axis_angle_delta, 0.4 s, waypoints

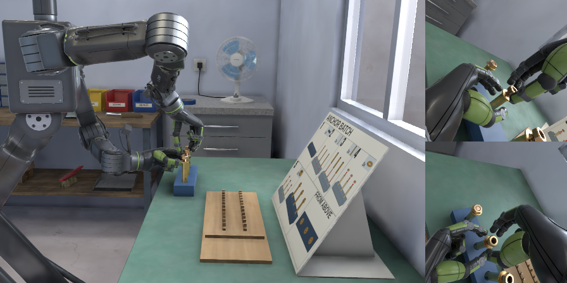R 417 -58 123, -2 -1 -100, 90 44 -2, 30, tips 15 24 125, 23 69 125, 6 69 125, -10 40 66, -21 39 60. L 413 -54 80, 89 -43 -14, -44 -90 0, 30, tips 15 -24 124, 24 -69 125, 7 -70 125, -10 -40 66, -22 -39 59. Base. Camera 186 -1312 441, 24 94 -23, 97 -24 2

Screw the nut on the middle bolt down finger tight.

right position: 0.1 0.0 0.0; thumb: 0.0 0.0 -0.1; middle: 0.0 0.0 0.0; ring: 0.0 0.0 0.0; little: 0.0 0.0 0.0
left position: 0.0 0.0 0.0; gripper: 2.1; thumb: 0.0 -0.5 0.0; index: 0.0 0.4 0.0; middle: 0.0 0.5 0.0; ring: 0.0 0.0 0.0; little: 0.0 0.0 0.0
